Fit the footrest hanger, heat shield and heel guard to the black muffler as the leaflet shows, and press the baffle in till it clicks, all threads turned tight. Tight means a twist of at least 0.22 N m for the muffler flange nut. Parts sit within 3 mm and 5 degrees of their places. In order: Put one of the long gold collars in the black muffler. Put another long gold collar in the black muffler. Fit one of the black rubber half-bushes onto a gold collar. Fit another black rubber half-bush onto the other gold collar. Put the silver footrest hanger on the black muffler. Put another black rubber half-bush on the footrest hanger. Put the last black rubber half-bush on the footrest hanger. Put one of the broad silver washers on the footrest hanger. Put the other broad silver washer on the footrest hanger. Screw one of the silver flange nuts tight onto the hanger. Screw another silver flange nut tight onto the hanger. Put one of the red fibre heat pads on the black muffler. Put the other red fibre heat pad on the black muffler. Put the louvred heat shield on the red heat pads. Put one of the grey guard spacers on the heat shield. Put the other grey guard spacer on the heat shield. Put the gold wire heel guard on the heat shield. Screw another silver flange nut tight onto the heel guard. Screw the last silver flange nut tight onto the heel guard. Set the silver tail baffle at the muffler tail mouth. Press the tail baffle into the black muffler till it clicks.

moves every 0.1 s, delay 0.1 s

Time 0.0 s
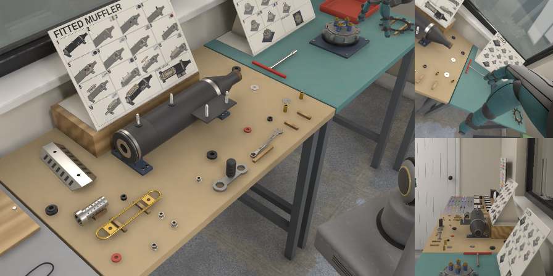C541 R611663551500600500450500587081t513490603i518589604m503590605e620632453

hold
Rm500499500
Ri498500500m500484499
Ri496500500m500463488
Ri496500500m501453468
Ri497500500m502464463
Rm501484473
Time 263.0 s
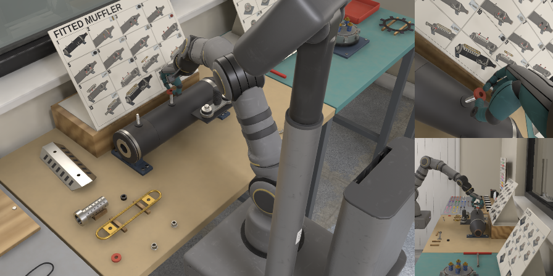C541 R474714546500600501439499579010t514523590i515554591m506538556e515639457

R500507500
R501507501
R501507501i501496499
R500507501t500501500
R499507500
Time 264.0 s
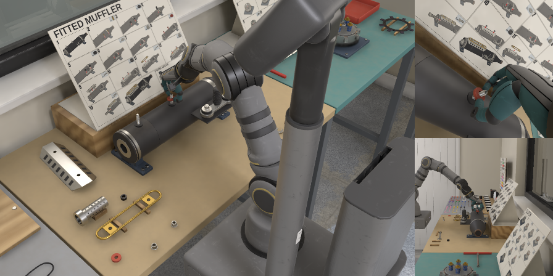C541 R474720546500600501439499579010t514523591i515553591m506538556e514640459

R499507501t501501500
R499507501m500499500
R500506501
R500504500t500502499m500500501
hold
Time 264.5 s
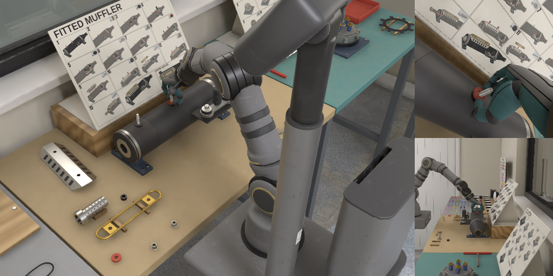C541 R474723546500600501439499579010t514523591i515553591m506537555e514640460

Rt500504498i500496499m500501499
Ri501496499
Rt501505498i501495499m500500498
R499500500i501494498m500500498
hold
hold
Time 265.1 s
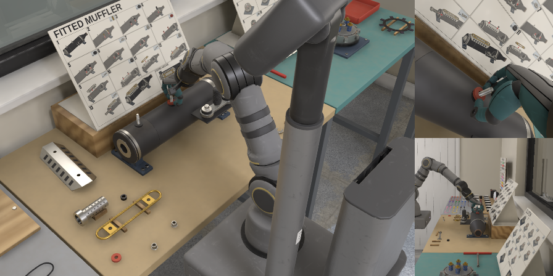C541 R475723546500600501439499579010t514523591i515553591m506538554e514640460

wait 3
Rt500503499i500497499
Rt500500499i500499500
Rt500499500i500501500
Rt500498500i500502500
Rt500497500i500503500
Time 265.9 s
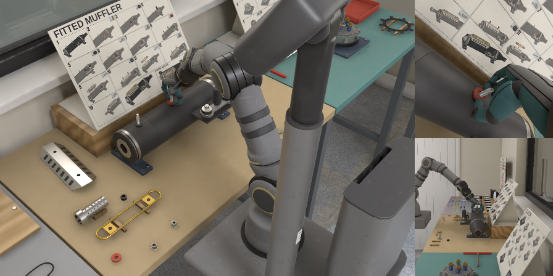C541 R474723546500600501439499579011t514522591i515554591m506538553e514640460

R500500501t500497500i500503500
Rt499494500i499507500m500499503
Rt500496500m500499506
Rm500499506
Rm500500505
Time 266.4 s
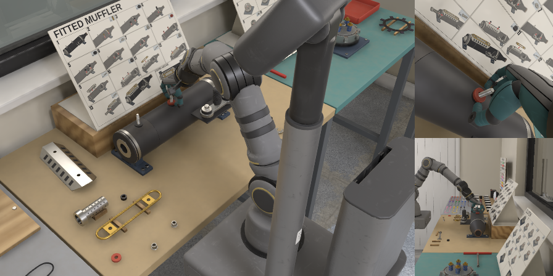C541 R474723546500600501439499579021t514516591i514561591m506536557e514640460

Rm500500504
hold
hold
hold
R500491500
R500475500
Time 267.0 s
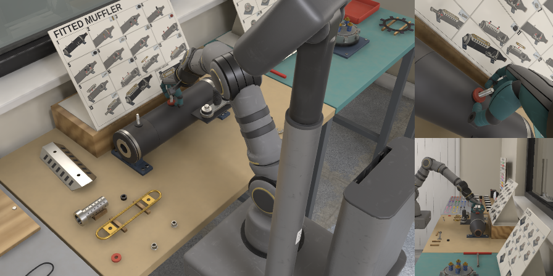C541 R474723546500600501439499579021t514516591i514562591m506536562e514640460

R495467491
R486471475
R478481459
R472491450
R470497446
